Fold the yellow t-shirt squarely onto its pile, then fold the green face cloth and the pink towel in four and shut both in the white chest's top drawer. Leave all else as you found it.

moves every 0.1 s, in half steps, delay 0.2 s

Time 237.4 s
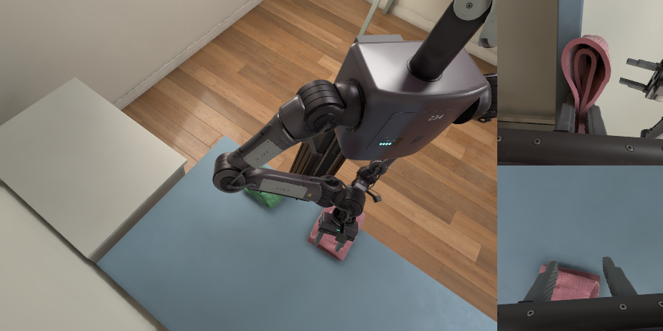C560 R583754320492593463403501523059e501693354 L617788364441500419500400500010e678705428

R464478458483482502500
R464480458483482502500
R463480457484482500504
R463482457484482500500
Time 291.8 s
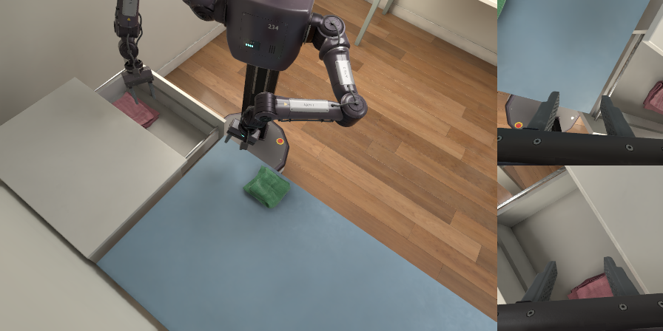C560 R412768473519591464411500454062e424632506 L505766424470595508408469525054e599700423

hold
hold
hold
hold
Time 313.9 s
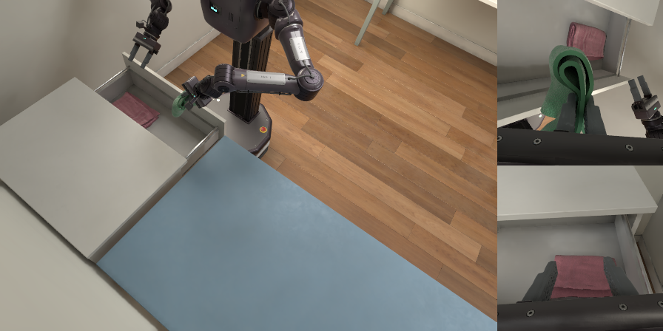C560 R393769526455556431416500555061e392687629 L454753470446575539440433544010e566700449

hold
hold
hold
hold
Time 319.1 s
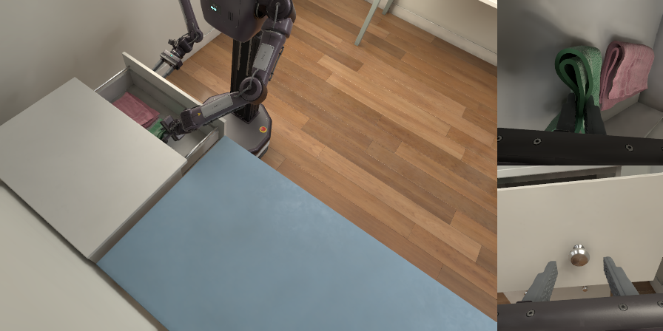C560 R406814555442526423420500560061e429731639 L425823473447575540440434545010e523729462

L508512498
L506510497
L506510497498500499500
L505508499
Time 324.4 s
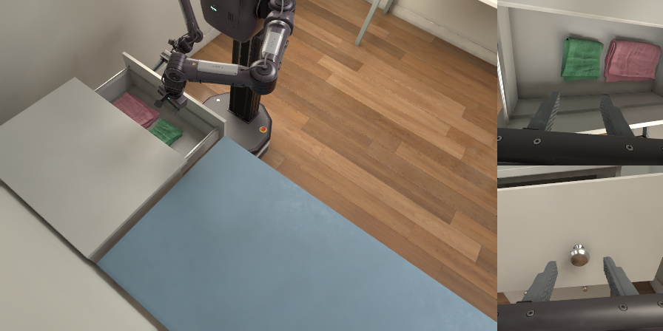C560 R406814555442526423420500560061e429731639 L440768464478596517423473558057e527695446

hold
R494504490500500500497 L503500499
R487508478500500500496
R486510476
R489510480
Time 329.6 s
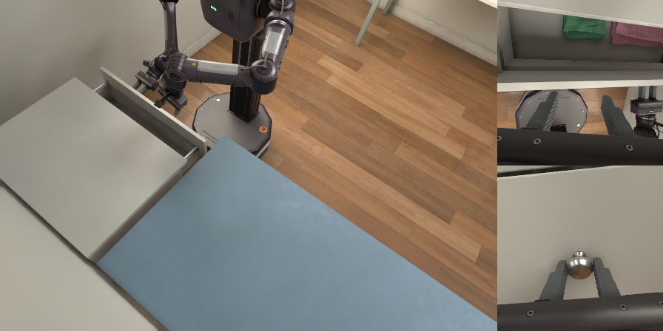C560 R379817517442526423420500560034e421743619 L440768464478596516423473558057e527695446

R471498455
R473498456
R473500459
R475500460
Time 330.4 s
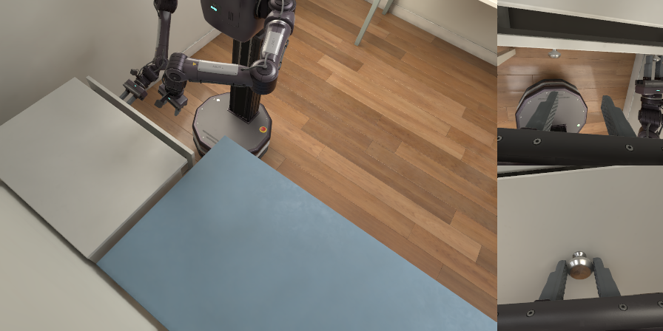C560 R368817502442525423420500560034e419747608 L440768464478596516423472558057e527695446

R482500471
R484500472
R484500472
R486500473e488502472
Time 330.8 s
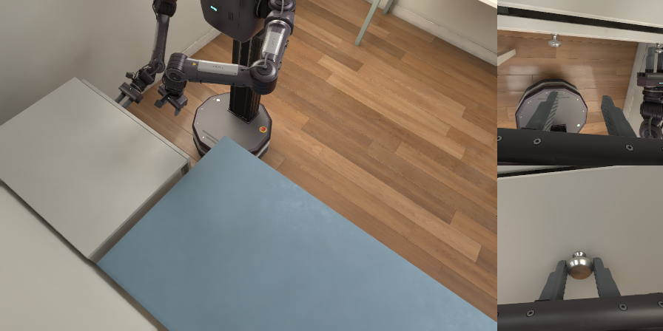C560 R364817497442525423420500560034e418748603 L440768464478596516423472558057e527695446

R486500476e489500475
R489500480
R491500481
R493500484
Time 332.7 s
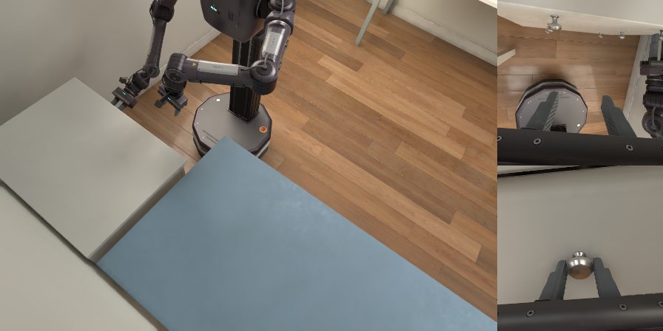C560 R359818489442526422420500560044e416749597 L440768464478596517423472558057e528695446

hold
hold
hold
R502498501499500502515 L502500501500500500503
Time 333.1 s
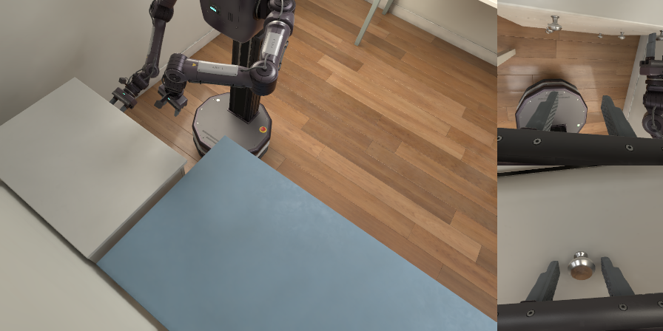C560 R359817489442526423420500560055e416749597 L440768464478596517423472558057e528695446

hold
R502498501
hold
R502498504500500500505
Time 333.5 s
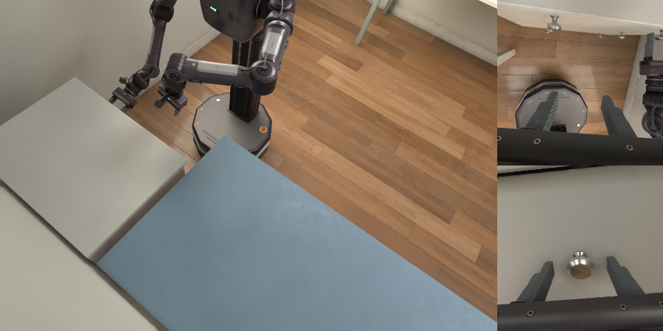C560 R359817490442525422420500560070e416749597 L440768464478596517423473558057e528695446

R507496509503500499500
R511494513504500498505 L502498501500500500507
R518490520504500498500 L503498502501498503500
R523488528504500498505 L506496501501496503505
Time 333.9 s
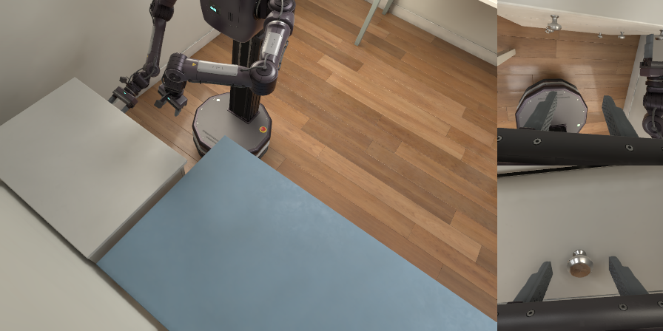C560 R360817491442527423420500560080e416748600 L440768464478596517423473558064e527695446

R526486531504500498500 L509496501501494503500
R523486532504500498500 L509496501501494503504
R523486532506500494500 L511494502502494504500
R524484530510500492504 L513492501502496504505
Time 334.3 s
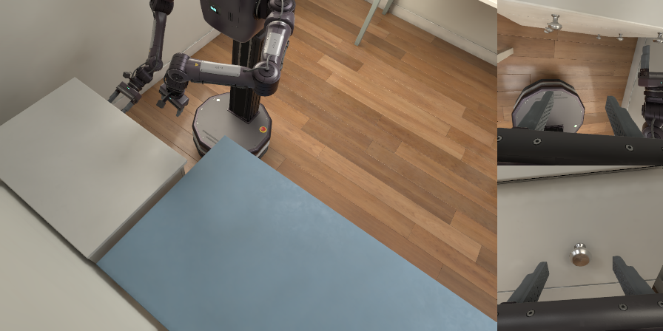C560 R365814498443531424420500560085e415745608 L441768465476596516422471555073e530695446

R522480529511500493500 L518492501501496503500
R522478529511500493500 L518492501502494501504
R523478532511500493500 L520490502502494501500
R525478533511500493504e478462529 L521490503502496504505
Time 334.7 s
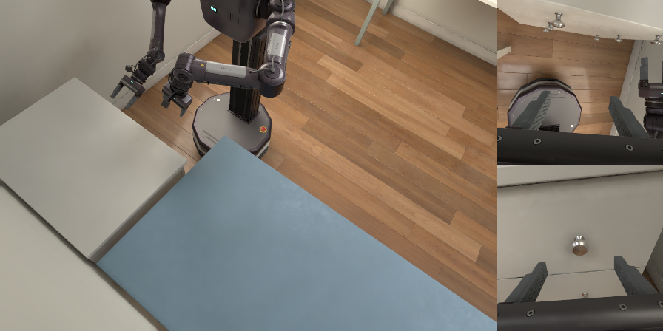C560 R370810505445542427420500560089e412739617 L444766465473595517420468550082e535696445

R525476533510500492500 L524490503502496504500
R525472533510500492500 L526488504501496503504
R525472536512500491500 L527486505501494503500
R525470536512500491505 L528486503501494503505
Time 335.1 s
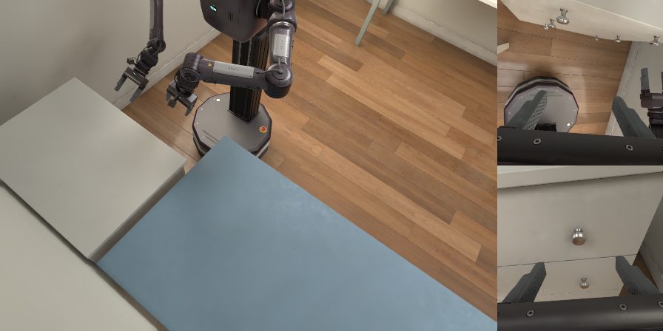C560 R375805512448550431420500560093e408730624 L448764465470594517419466548091e542696444

R525468536511500493500 L528488503503496502500
R527466537511500493500 L528486503503496502504
R527464537511500493500 L530486504501494503500
R525468536510500492500 L530486504501496503500
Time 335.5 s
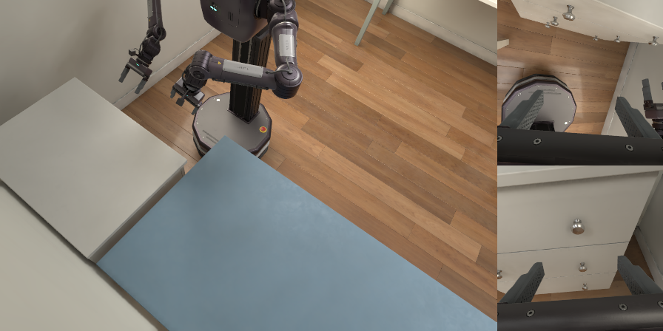C560 R380799520451559436420500560098e402717630 L454761466468593517418464544100e549695445

R517480522506500494500 L520492502502498501500
R506492506503500499503
hold
hold
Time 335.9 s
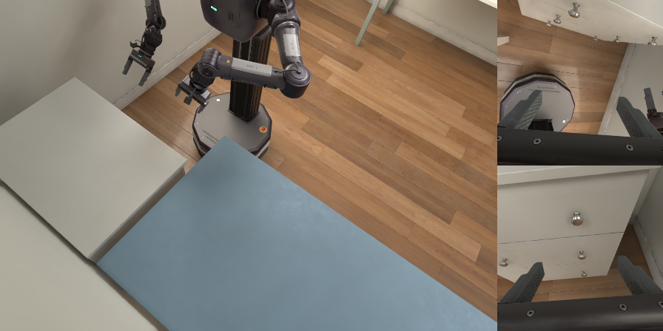C560 R384794525454564439420500560098e398708631 L458759466467593517417463542100e554695445

hold
R503498502500500500503
hold
L502498501
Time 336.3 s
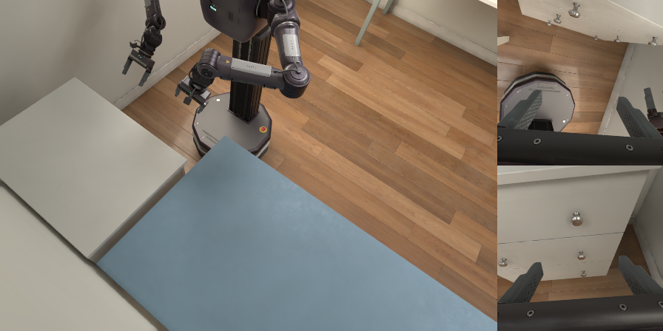C560 R384794525454564439420500560101e398708631 L458759466467593517417463542100e554695445

hold
hold
hold
hold
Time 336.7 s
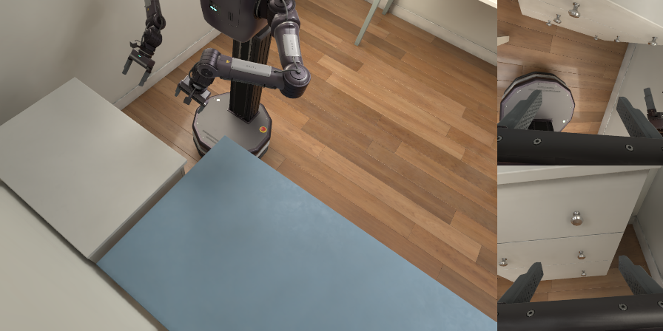C560 R384794525454564439420500560101e398708631 L458759466467593517417463542100e554695445

hold
hold
hold
hold
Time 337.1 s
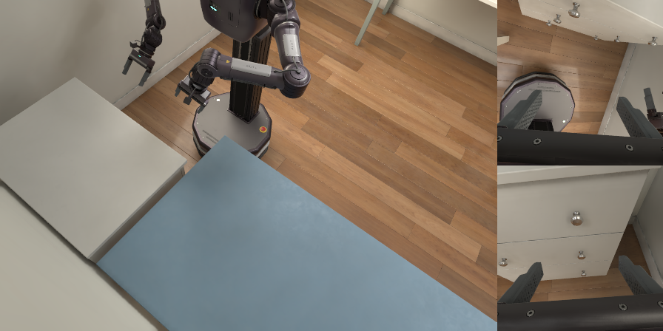C560 R384794525454564439420500560101e398708631 L458759466467593517417463542100e554695445

done
